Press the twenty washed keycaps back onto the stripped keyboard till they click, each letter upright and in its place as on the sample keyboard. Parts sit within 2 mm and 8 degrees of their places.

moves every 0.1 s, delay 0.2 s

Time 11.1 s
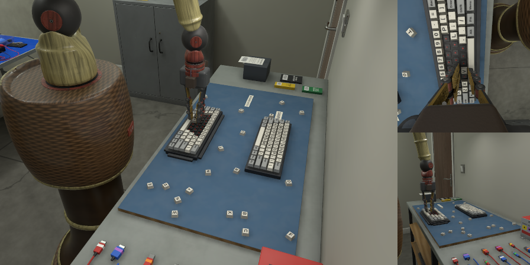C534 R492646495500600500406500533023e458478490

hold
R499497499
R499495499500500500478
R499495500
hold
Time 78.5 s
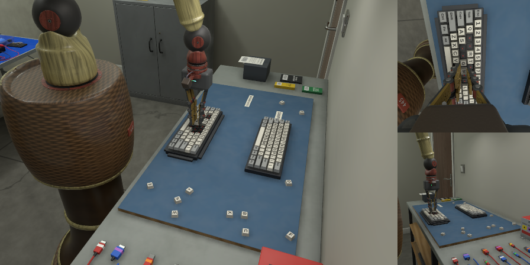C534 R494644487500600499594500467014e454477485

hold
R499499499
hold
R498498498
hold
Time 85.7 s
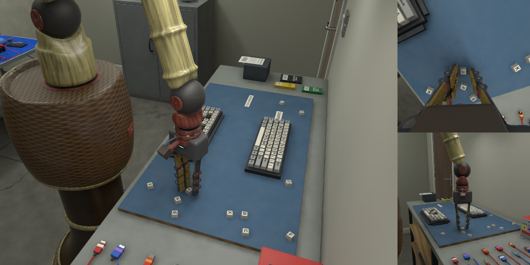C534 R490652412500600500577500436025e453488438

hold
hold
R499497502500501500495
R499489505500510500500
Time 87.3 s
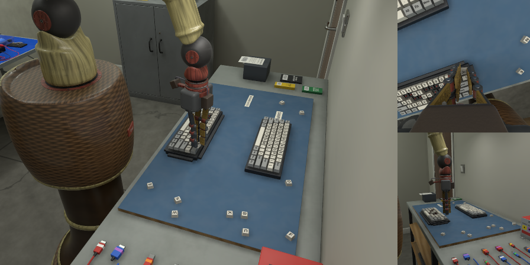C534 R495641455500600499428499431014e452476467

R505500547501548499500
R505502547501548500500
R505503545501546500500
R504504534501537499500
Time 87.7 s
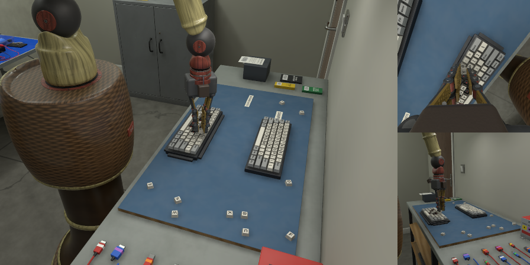C534 R498642475500600499400500494014e454477478

R502505522501525499500
R501503509502513500500
R500500502
hold
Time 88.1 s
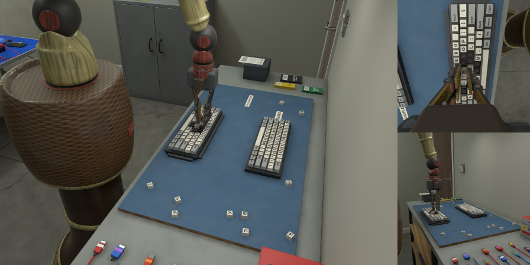C534 R499644486500600499406500533014e457478484

hold
hold
hold
hold
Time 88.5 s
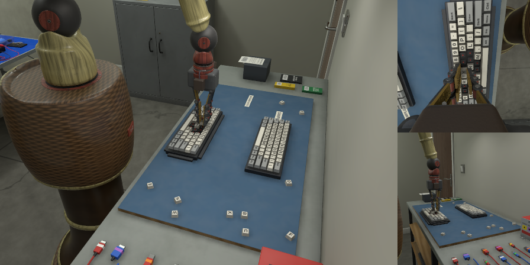C534 R499644486500600500406500533014e457478484

hold
R498499498
hold
hold
R499498500
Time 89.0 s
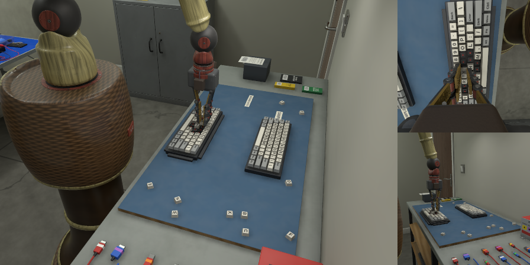C534 R499644486500600500406500533014e457478484

R499499500
R500502499
R500504499
R499504499
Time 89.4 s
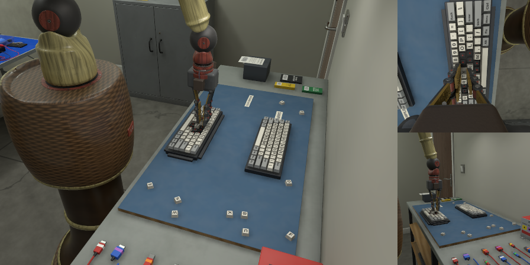C534 R499644486500600500406500533014e457479484

R498503499500500499510
R498501499500500499508
hold
hold
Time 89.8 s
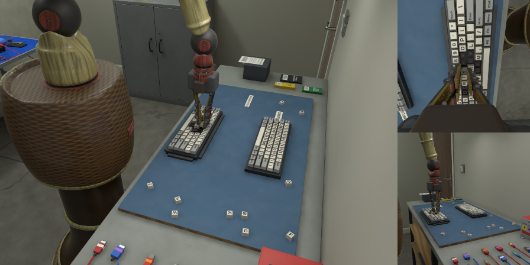C534 R499646486500600500406500533014e458480484

R499499499
hold
hold
hold
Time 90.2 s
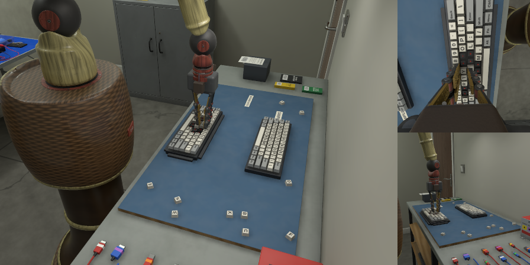C534 R499646486501600500406500533022e458480484

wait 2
R498497500
R498495500500500500478
R499495499
hold
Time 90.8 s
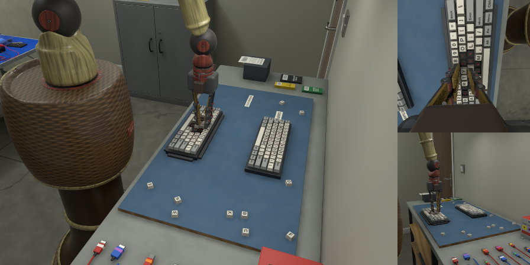C534 R499646486500600500406500533022e458479484

hold
hold
hold
hold
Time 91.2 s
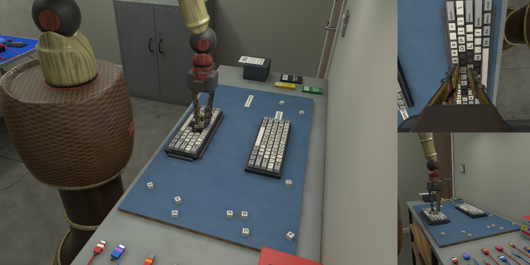C534 R499645486500600500406500533018e457479484

hold
hold
R499502499
R499506499
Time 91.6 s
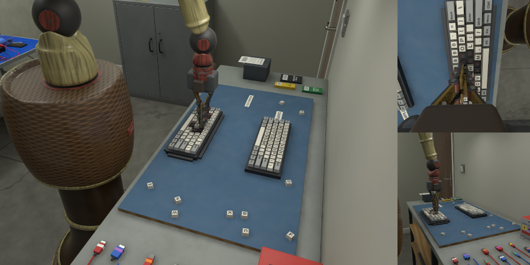C534 R499645486500600500406500533000e457479484

R499510500
R499512500
R499511500
hold
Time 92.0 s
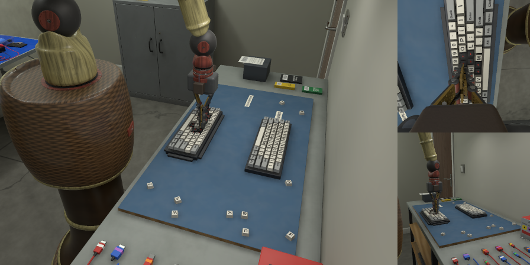C534 R499647486501600500406501533000e459481484

hold
R499500500
R497490498500500500522
R492486488500497500500
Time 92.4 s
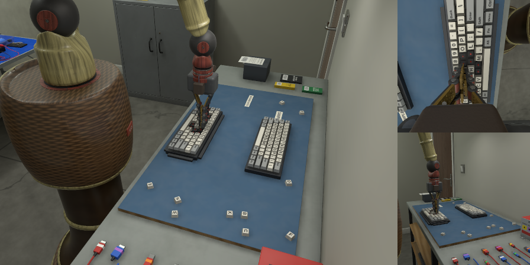C534 R499647486501600500406500533000e459481484

R483487474500493500500
R474492459500489500500
R470495448500487500500
R468497444500485500500
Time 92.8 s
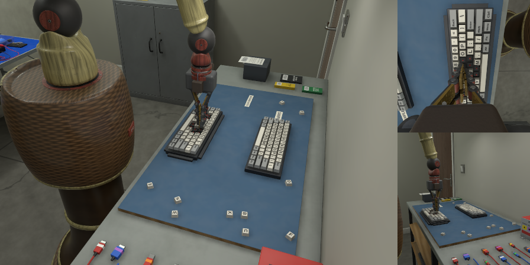C534 R495643479500600500404500527006e453476478

R469499443499485500500
R468499444499485500500
R468499444499485501500
R468499443499485501500
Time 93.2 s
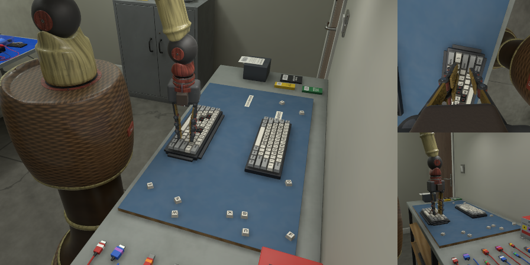C534 R482643455501600501400501506028e446475463

R468500443498485501500
R468503443498485500500
R470507447499485500500
R478511461499489501500
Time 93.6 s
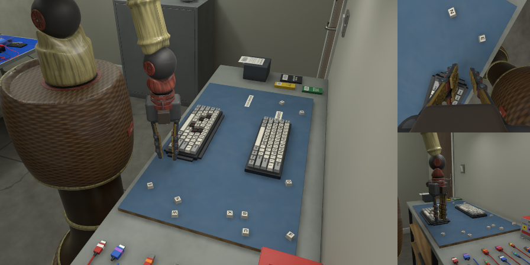C534 R469643432501600501401501484028e439475448

R486512477498492501500
R494508490
hold
hold
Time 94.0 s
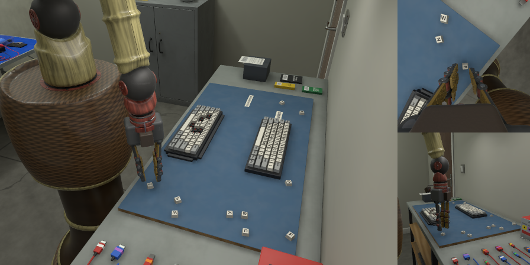C534 R461648417501600501405501469028e437479439

hold
R499504500
R500509500
R500509501
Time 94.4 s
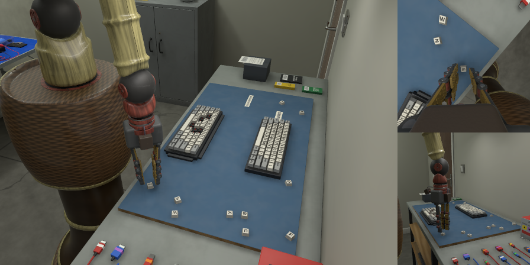C534 R461648417500600500405500469028e438480439

R500505501500500500482
R499502501
hold
hold
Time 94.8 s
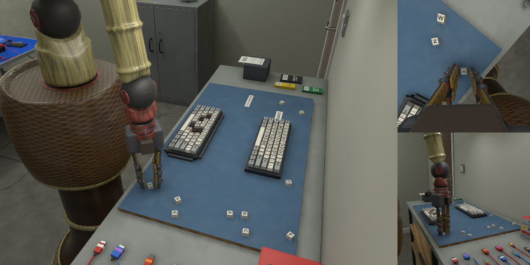C534 R461652417500600500405500469028e439483437

hold
R499498501
hold
hold
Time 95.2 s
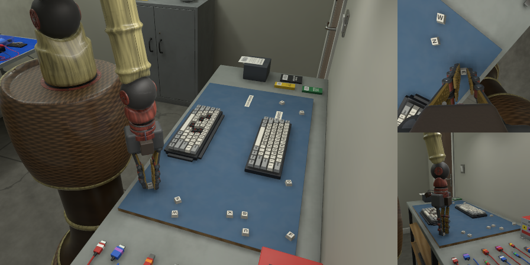C534 R461652417500600500405500469014e439483437

R499497502500498500495
R501487506500490500500
R505477513500480500500
R513474528500470500500
